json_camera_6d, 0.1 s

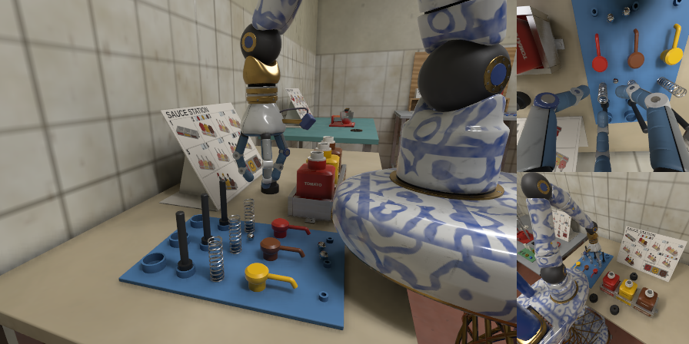R 11 10 575, 2 96 29, -80 19 -57, 45, tips 0 -31 147, 26 15 146, -27 15 146. Base. Camera 314, -2 -96 -29
{"arm": {"position": [0.011, 0.010, 0.575], "rotation": [0.604, 0.215, -0.767, -0.797, 0.193, -0.573], "gripper": 0.045, "thumb": [0.000, -0.031, 0.147], "index": [0.026, 0.015, 0.146], "middle": [-0.027, 0.015, 0.146]}, "base": [0.000, 0.000, 0.000]}

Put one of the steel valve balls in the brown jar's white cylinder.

{"arm": {"position": [-0.012, 0.051, 0.563], "rotation": [0.665, 0.204, -0.719, -0.747, 0.199, -0.634], "gripper": 0.045, "thumb": [0.000, -0.031, 0.147], "index": [0.026, 0.015, 0.146], "middle": [-0.026, 0.015, 0.146]}, "base": [0.000, 0.000, 0.000]}
